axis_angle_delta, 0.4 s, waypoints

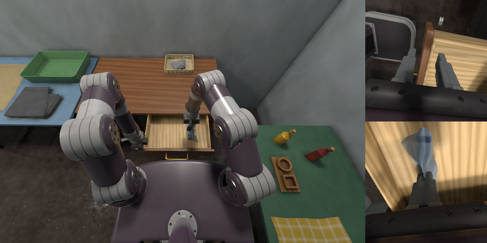R 442 -53 818, 0 0 -100, 1 100 0, 3. L 297 237 828, 0 0 -100, 100 -1 0, 38. Base. Head 0 60. Camera 9 1 1640, 49 0 -87, 0 -100 0

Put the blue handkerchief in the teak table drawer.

right position: 0.0 9.0 -7.4; rotation: 0.86 -0.47 0.21 0.4; gripper: 0.0
left position: 0.0 0.0 0.0
base: 0.0 0.0 0.0
head: -0.1 -0.1
